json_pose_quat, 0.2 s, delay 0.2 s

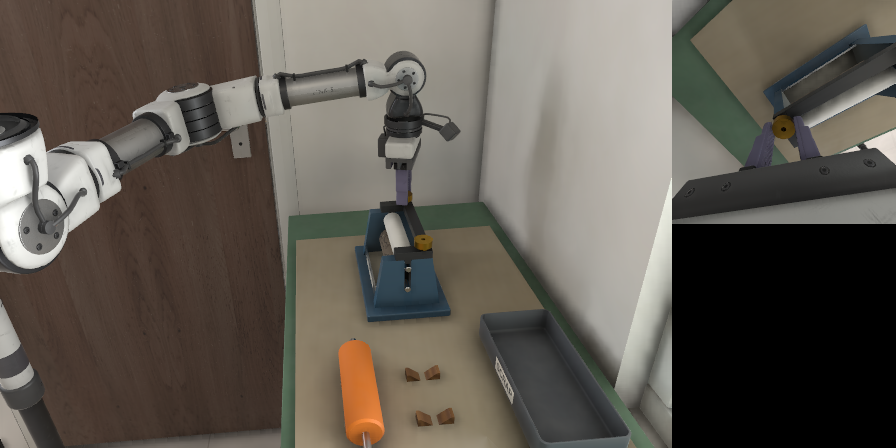R 820 228 148, 1 1 -100, -53 -85 -1, 28. Base. Camera 463 -614 583, 22 85 -48, 96 -28 -5
{"arm": {"position": [0.820, 0.228, 0.148], "rotation": [0.005, -0.961, 0.275, -0.005], "gripper": 0.028}, "base": [0.000, 0.000, 0.000]}

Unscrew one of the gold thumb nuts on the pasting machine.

{"arm": {"rotation": [0.008, -0.946, 0.325, -0.006], "gripper": 0.038}}
